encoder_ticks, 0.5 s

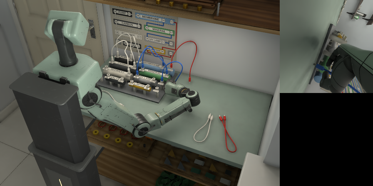R joints 34 30 70 76 -91 -159, 728 -152 50, 92 25 -31, -27 96 0, 9, tips 22 37 129, 24 76 130, 8 53 90, -13 49 80. Torso joints 557. Base. Camera -666 -654 1249, 67 36 -65, 44 -90 -4
2440,2387,2846,2910,1014,240,9,22,37,129,24,76,130,8,53,90,-13,49,80,557,0,0,2048

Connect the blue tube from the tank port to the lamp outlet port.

2438,2391,2840,2909,1018,238,2,22,41,129,24,71,130,8,53,90,-13,49,80,557,0,0,2048
